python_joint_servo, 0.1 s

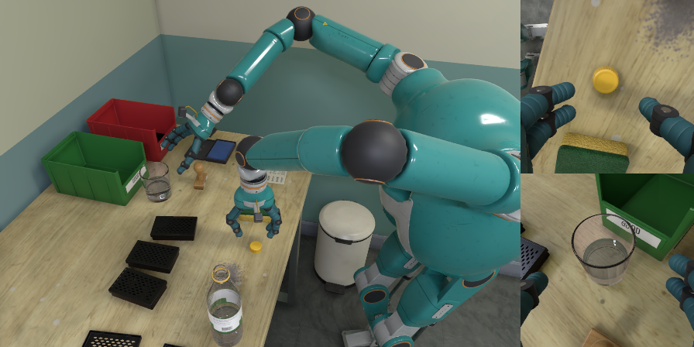R joints 114 66 -112 92 66 -25 146, 687 -208 116, 71 24 -66, 32 -95 0, 109, tips 0 -63 146, 12 62 147, -12 62 147. L joints 128 38 -117 89 -57 58 57, 496 49 59, 1 0 -100, 100 -5 1, 57, tips 0 38 145, 12 -37 147, -12 -37 147. Torso joints 459. Camera 567 709 778, -10 -77 -63, -99 14 -1
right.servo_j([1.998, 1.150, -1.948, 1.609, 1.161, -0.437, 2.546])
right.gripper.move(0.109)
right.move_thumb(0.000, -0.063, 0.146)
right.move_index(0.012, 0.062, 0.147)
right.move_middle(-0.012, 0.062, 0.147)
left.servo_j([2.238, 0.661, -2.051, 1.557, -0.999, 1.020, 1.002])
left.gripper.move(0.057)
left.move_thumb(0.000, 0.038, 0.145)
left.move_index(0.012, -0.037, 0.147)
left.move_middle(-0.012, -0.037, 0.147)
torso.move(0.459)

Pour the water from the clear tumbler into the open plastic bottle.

right.servo_j([1.963, 1.111, -1.937, 1.563, 1.143, -0.423, 2.556])
right.gripper.move(0.099)
right.move_thumb(0.000, -0.057, 0.146)
right.move_index(0.012, 0.059, 0.147)
right.move_middle(-0.012, 0.059, 0.147)
left.servo_j([2.215, 0.658, -2.062, 1.560, -1.018, 0.994, 1.005])
left.gripper.move(0.048)
left.move_thumb(0.000, 0.033, 0.145)
left.move_index(0.012, -0.032, 0.147)
left.move_middle(-0.012, -0.032, 0.147)
